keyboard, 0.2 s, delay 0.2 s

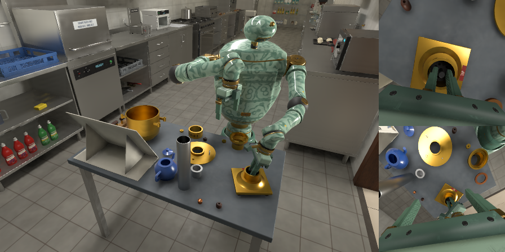R 168 460 867, 0 100 0, 72 1 69, 110. L 290 706 759, -25 97 1, 2 0 100, 21. Base. Camera 788, 0 52 85, 100 0 0

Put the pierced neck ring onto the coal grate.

R> a9 f14 w21 i2 e3 j1 L> d1 r26 q1
